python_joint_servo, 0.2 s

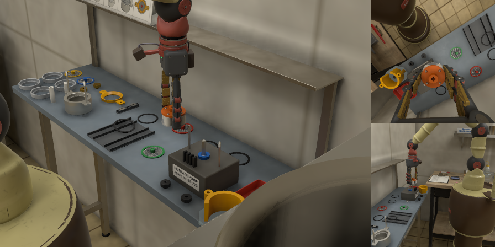R joints 18 1 33 103 1 43 31, 484 -146 179, 0 1 -100, 77 64 1, 59. Torso joints 265. Camera -467 -687 748, 78 41 -48, 47 -88 0
arm.servo_j([0.320, 0.009, 0.581, 1.800, 0.016, 0.748, 0.542])
arm.gripper.move(0.059)
torso.move(0.265)

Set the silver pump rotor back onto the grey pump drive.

arm.servo_j([0.396, 0.065, 0.565, 1.736, -0.005, 0.771, 0.629])
arm.gripper.move(0.054)
